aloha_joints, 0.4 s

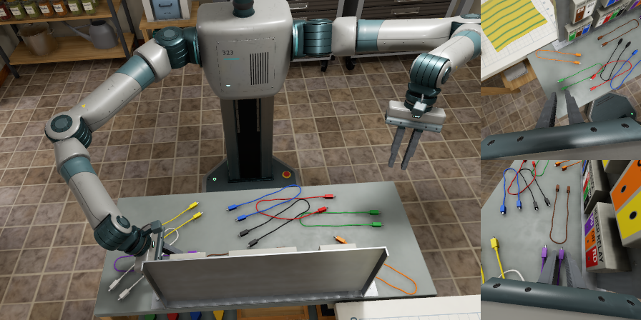R joints 82 45 -93 79 118 -62 -65, 691 -210 19, 1 57 -82, 100 -3 0, 22. L joints 118 74 -100 122 97 -84 28, 527 390 227, 29 -11 -95, -34 -94 0, 22. Torso joints 688. Base. Camera 1130 -25 1002, -64 -1 -77, 4 100 -5
[2.053, 1.290, -1.744, 2.122, 1.691, -1.471, 0.490, 0.17, 1.426, 0.787, -1.626, 1.382, 2.055, -1.074, -1.128, 0.17, 0.688, 0.000, 0.000, 0.000]

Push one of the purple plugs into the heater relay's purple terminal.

[2.053, 1.290, -1.744, 2.121, 1.691, -1.471, 0.490, 0.17, 1.426, 0.786, -1.627, 1.383, 2.053, -1.072, -1.125, 0.00, 0.688, 0.000, 0.000, 0.000]
